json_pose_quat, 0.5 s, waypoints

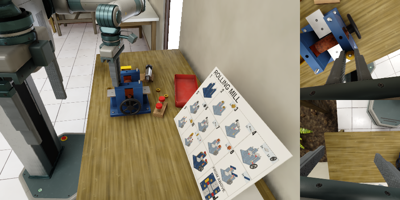R 368 -477 1139, 0 0 -100, 0 100 0, 128. L 443 -105 980, 0 0 -100, -18 -98 0, 22. Base. Camera 593 -789 1424, -1 79 -62, 100 2 0
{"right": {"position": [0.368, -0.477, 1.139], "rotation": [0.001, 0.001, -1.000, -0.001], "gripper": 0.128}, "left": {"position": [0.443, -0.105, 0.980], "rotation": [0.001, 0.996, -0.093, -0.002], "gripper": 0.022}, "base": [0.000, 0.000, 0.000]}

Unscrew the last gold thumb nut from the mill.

{"left": {"position": [0.443, -0.106, 0.981], "rotation": [0.001, 0.856, 0.517, -0.001], "gripper": 0.016}}
